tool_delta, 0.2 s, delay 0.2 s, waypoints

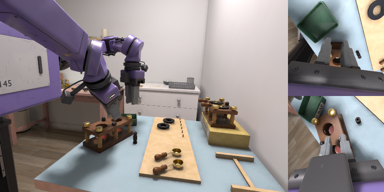R -94 154 483, 17 81 55, 70 30 -65, 22. L -46 146 623, 0 100 0, 71 0 -70, 25. Base. Camera 263, 0 20 98, 100 -2 0

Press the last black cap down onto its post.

R499501502509520465500 L500499500500500500500 B500500500
